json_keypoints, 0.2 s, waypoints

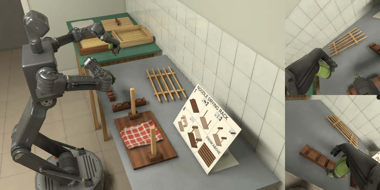R 408 145 84, 0 -1 -100, 100 2 0, 54, tips 15 12 124, 23 82 125, 6 81 126, -10 41 66, -21 39 60. L 497 173 287, 3 0 -100, -100 -1 -3, 0, tips 12 -43 120, 23 -46 124, 5 -51 126, -10 -42 60, -22 -40 55. Base. Camera 139 -1512 1166, 25 77 -59, 94 -33 -3
{"right": {"points": [408.1, 146.1, 204.3, 370.8, 144.5, 84.3, 445.2, 146.0, 84.2], "thumb": [15.2, 12.1, 124.1], "index": [23.4, 81.6, 125.3], "middle": [5.8, 81.5, 125.6], "ring": [-9.7, 40.6, 65.9], "little": [-21.0, 38.9, 59.7]}, "left": {"points": [493.6, 173.9, 406.6, 487.3, 173.2, 286.3, 507.3, 173.4, 287.0], "thumb": [11.5, -43.5, 119.6], "index": [22.9, -45.8, 124.1], "middle": [4.6, -51.1, 126.1], "ring": [-9.9, -41.7, 60.1], "little": [-21.6, -40.3, 54.5]}, "base": [0.0, 0.0, 0.000]}

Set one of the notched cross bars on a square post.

{"right": {"points": [408.1, 146.1, 184.3, 370.8, 144.5, 64.3, 445.2, 145.9, 64.2], "thumb": [15.4, 12.1, 124.1], "index": [24.3, 81.7, 125.3], "middle": [5.8, 81.3, 125.6], "ring": [-9.8, 40.7, 65.8], "little": [-20.7, 38.8, 59.7]}, "left": {"points": [494.5, 173.5, 407.1, 488.1, 173.0, 286.8, 508.0, 173.2, 287.4], "thumb": [12.0, -41.7, 119.8], "index": [24.8, -50.6, 125.2], "middle": [4.6, -49.3, 125.2], "ring": [-10.0, -41.9, 60.6], "little": [-20.7, -40.4, 53.8]}, "base": [0.1, 0.3, 0.000]}
